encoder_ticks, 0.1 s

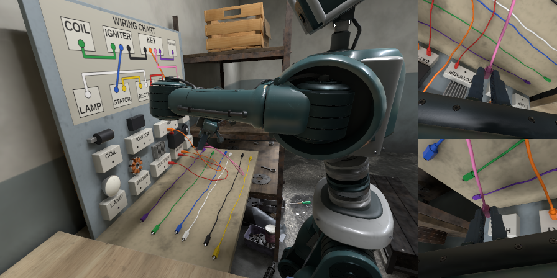R joints 82 40 -104 88 -137 72 -107, 602 -285 90, 52 -37 -77, 24 93 -28, 13. L joints 93 7 -97 98 69 -90 122, 462 -25 181, 40 12 -91, -48 87 -10, 13. Torso joints 464. Base. Camera 33 624 471, 49 -81 -32, -87 -49 -6
2985,2503,863,3053,488,2871,830,13,3111,2130,943,3160,2831,1019,3434,13,464,0,0,2048

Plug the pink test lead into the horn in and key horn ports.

2983,2490,853,3016,484,2833,777,0,3115,2099,948,3103,2805,1049,3386,0,464,0,0,2048
